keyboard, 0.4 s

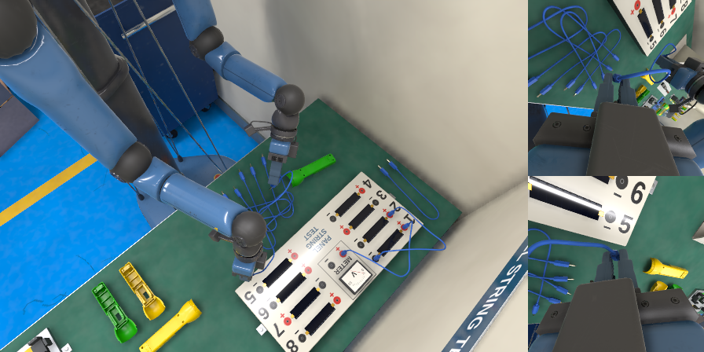R -52 896 147, -7 96 -26, -25 -27 -93, 12. L 24 824 391, -16 79 -59, -16 -61 -78, 12. Base. Camera 1011, -1 90 44, 100 1 0

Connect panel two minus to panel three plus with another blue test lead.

R> x11 L> x12 B 27 -6 -3.0
